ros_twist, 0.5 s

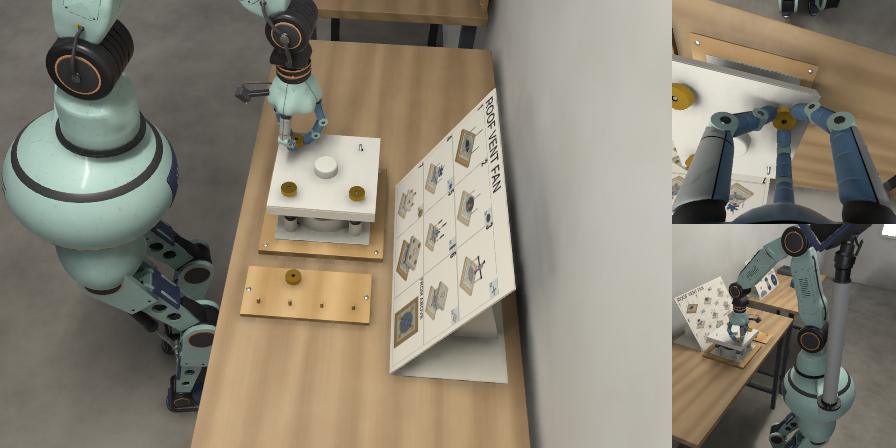R 315 -129 134, 0 0 -100, 55 83 0, 22, tips 0 -18 145, 17 8 146, -17 9 146. Base. Camera 160 -1111 1071, 15 62 -77, 98 -22 1

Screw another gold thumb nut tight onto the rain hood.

twist: {linear: {x: -0.001, y: 0.000, z: -0.001}, angular: {x: 0.01, y: -0.01, z: -2.24}}
gripper: {position: 0.007}
thumb: {thumb_x: 0.000, thumb_y: 0.000, thumb_z: 0.000}
index: {index_x: 0.000, index_y: 0.000, index_z: 0.000}
middle: {middle_x: 0.000, middle_y: 0.000, middle_z: 0.000}
cmd_vel: {linear: {x: 0.000, y: 0.000}, angular: {z: 0.000}}
